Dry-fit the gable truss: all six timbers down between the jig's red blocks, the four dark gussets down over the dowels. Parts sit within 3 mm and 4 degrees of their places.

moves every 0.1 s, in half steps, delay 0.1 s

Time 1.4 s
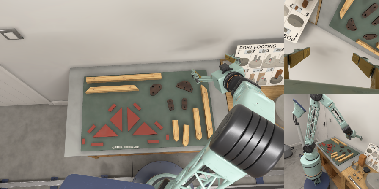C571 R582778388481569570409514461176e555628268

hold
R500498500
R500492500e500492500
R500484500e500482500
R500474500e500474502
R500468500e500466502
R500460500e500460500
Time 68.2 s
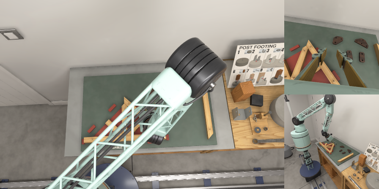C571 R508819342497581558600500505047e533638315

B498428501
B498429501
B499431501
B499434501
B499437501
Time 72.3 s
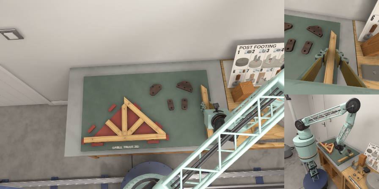C571 R588837348497581559600500505030e622658326

R486428505498502500500
R471430514500504500500
R444448528500508500500
R422468536500512500500
R413488542500514498500
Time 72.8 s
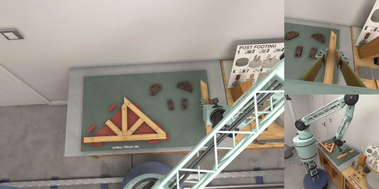C571 R583822351499581559600501501030e611641329

R413494542502514498500
R417492540502514500500
R419496540502512500500
R419496538500512500500
R420494534500512498500
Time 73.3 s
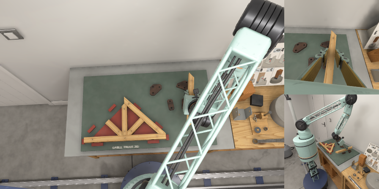C571 R561819362506581558599501489030e580643353

R420494534500512498500
R422496530500512498500
R418496526500512500500
R417496520500514498500
R415496516500514498500
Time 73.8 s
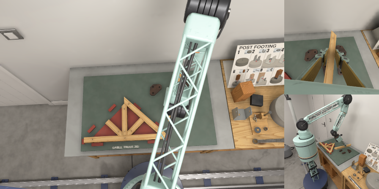C571 R540818370512581557598501478030e543642368

R415498510500514498500
R414498506500512498500
R414498498500512498500
R413498492498514500500
R411498488498514500500
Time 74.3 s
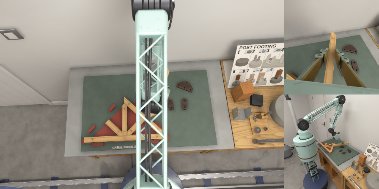C571 R519818373519581556594500467030e502641373

R411500482498514498500
R410500478500514498500
R410500470500514498500
R411502466500512500500
R411502460498512500500
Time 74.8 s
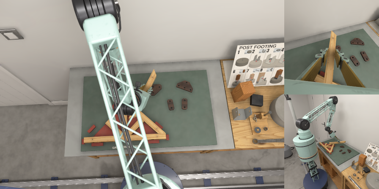C571 R496818368526581553590501455030e460640366

R413504456498512500500
R412504450498512500500
R412504448498512500500
R412504448498514500500
R408502446498514500500
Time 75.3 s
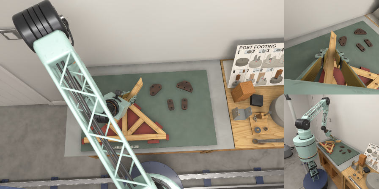C571 R473819356532580550584501446030e423640349

R404504443496514500500
R403504441496514500500
R406506445496514500500
R421516456498510500500
R444530468498506502500
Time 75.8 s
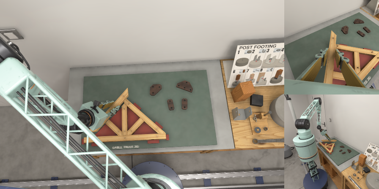C571 R448820342539580546576500435030e394638323

R471540484498504502500
R490540495
R498528502
hold
hold
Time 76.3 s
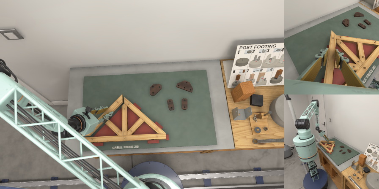C571 R440828337541580544573500432030e385646317

hold
hold
hold
hold
R504514498
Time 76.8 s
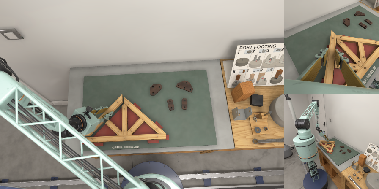C571 R440828337540581544574500432030e385645317

R508528497498500500500
R510530495
R510522493
R506514494
R502514498
